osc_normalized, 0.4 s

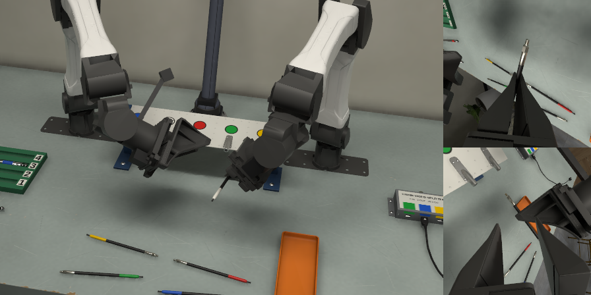R 307 37 989, -15 84 -52, 45 53 72, 48. L 320 104 936, 0 -63 -77, 23 75 -62, 5. Camera 1241 205 1685, -80 -11 -60, -16 99 4

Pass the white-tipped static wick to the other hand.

[-0.034, 0.023, -0.063, 0.052, 0.449, -0.058, -0.59, 0.057, 0.114, -0.051, 0.281, 0.093, 0.140, 0.99]
